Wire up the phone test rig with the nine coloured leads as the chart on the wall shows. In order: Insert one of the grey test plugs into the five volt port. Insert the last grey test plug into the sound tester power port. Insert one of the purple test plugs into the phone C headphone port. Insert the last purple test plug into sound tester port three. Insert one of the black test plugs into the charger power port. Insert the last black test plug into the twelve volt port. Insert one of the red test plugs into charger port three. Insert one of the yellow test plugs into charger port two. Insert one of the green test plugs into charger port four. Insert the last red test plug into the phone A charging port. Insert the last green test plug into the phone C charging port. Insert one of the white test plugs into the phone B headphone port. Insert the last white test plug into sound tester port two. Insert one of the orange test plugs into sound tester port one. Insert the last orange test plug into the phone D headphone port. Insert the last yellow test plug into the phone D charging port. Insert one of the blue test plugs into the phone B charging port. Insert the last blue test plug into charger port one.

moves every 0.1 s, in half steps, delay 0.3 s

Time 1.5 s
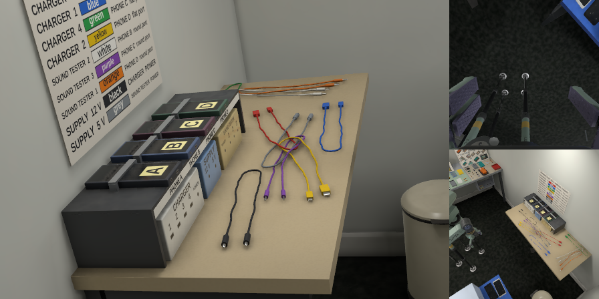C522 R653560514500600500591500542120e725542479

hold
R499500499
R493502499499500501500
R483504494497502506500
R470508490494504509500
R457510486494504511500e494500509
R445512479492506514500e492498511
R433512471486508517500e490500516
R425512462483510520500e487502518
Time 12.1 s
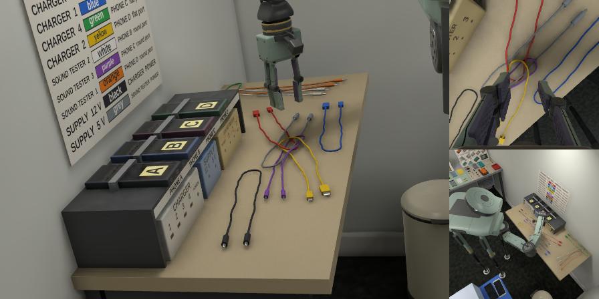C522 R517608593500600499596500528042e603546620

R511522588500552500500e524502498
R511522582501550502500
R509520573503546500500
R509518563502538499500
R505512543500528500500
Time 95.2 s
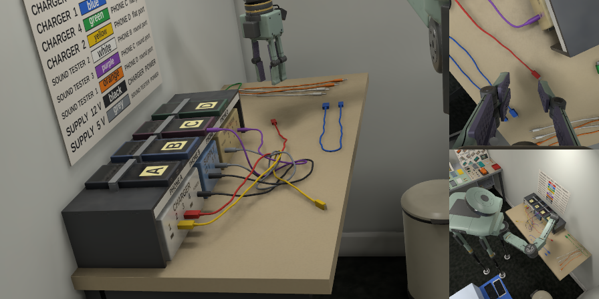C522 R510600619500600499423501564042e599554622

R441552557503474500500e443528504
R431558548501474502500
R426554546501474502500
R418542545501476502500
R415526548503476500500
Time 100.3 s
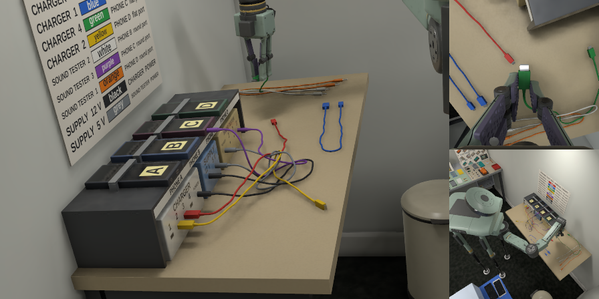C522 R508601630496600503420495560016e599556623

R519500401497526497500e509482495
R498500395499526498500e483476496
R482500392497526500500e462474495
R474498391497526500500e448472494
R471494391497526500500e438468492
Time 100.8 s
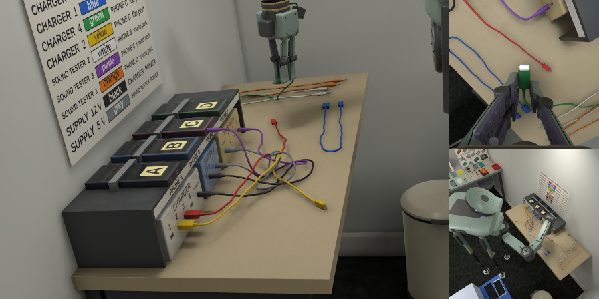C522 R517599606498600503436496577016e606550621

R469490395497526500500e436466489
R468484394497526500500e424482491
R471482397497526500500e417498491
R471484394497526500500e415494486
R472490393500526500500e406502482
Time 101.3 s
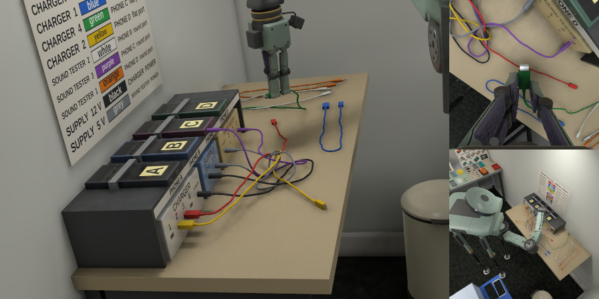C522 R509597575499600502458497591016e590543618

R470494392500526500500e406498475
R468498391497526500500e402504470
R470500392497526500500e403504462
R470500392498526501500e409496454
R468500394498526501500e408500447
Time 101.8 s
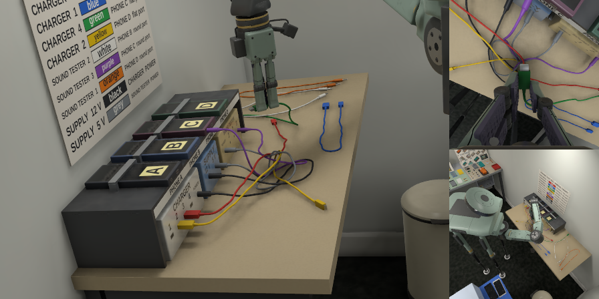C522 R501595547500600502480498598016e566542613

R465504396498526501500e407508442
R460514403498526501500e416508440
R449526412498526501500e426502437
R441540427497526503500
R440554444497524503500
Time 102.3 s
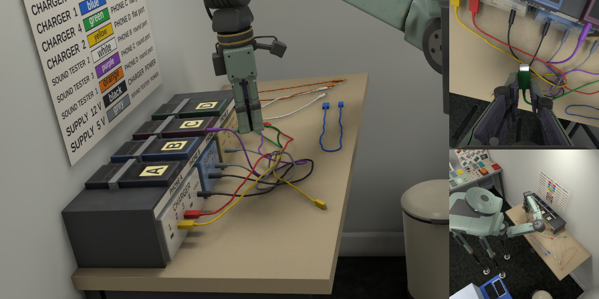C522 R493596523501600502501498600016e541543598

R443568457497524503500
R451570473498520501500
R460570487498514501500e475530482
R469560497500508503500
R477544507500504503500
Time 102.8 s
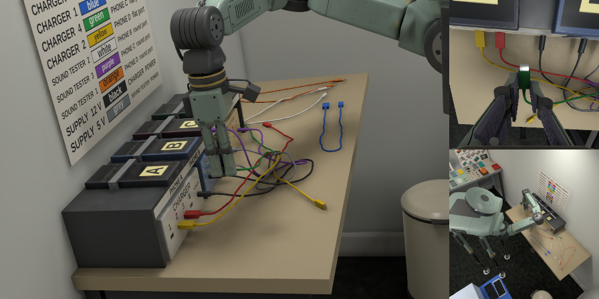C522 R478612508501600500524500597016e527548585

R482532507
R488520505
R494512502
hold
hold
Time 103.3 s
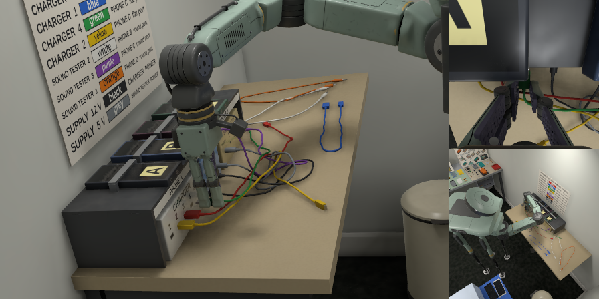C522 R473622508500600500526500596016e524554584

hold
R497500503
R495500504
R493500504
R490500503
R487500503
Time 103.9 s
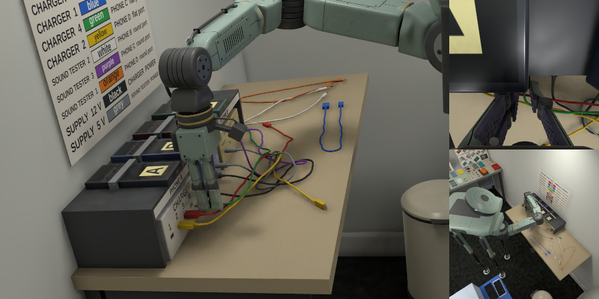C522 R473622509500600500526500596016e524554584

R488500502
R487500503
R484500506
R480500507
R477500506
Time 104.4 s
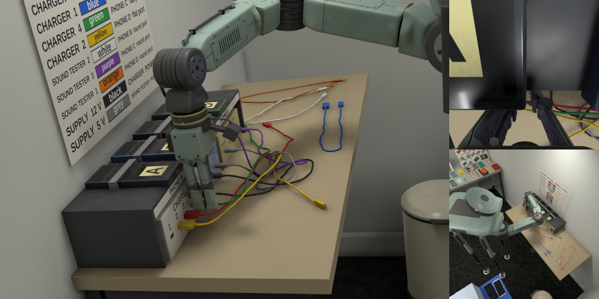C522 R471622510501600500526500597016e523555583

R480500507
hold
hold
R493500504
R498500501501502504510e504490502
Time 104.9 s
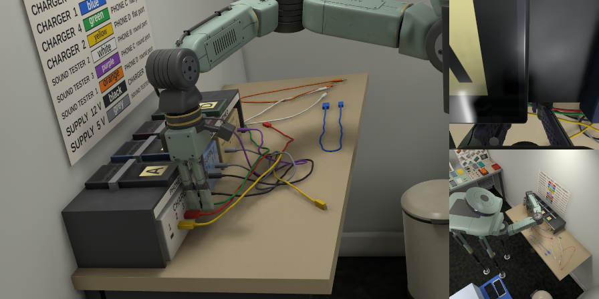C522 R469622510502600500526500597016e522556582

R500500500501502504508
hold
hold
R500498500
R502492499
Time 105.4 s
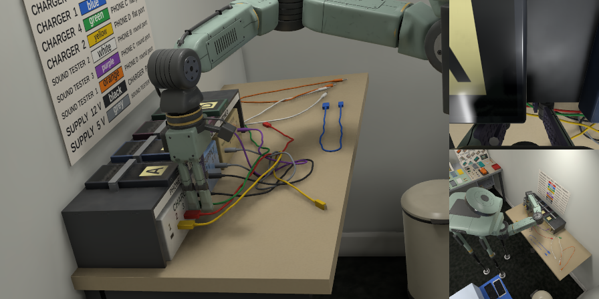C522 R469622510500600500526500596024e523554582

R504484499500500500518
R504466499500502500500
R507448502500504500500
R515430508500508500500e517462504
R524420516500512500500e526452512
